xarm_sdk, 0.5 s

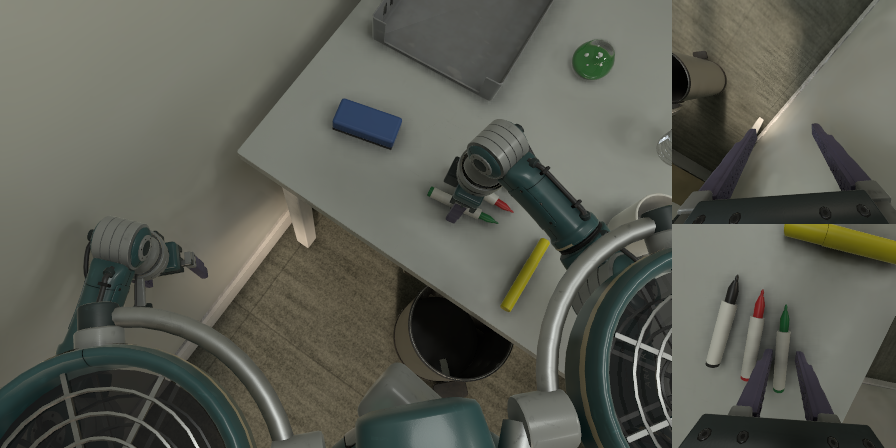R 430 -185 762, 0 0 -100, -80 61 0, 33. L 397 295 733, 0 0 -100, 0 100 0, 80. Camera 189 60 1605, 28 -5 -96, -17 -99 0
right.set_servo_cartesian([429.8, -184.7, 762.1, -179.8, 0.1, -127.3])
right.set_gripper_position(347)
left.set_servo_cartesian([397.0, 295.1, 733.4, 180.0, 0.0, 180.0])
left.set_gripper_position(850)

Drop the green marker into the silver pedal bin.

right.set_servo_cartesian([429.8, -184.7, 763.1, -179.8, 0.1, -127.3])
right.set_gripper_position(81)
left.set_servo_cartesian([397.0, 295.1, 733.2, 180.0, 0.0, 180.0])
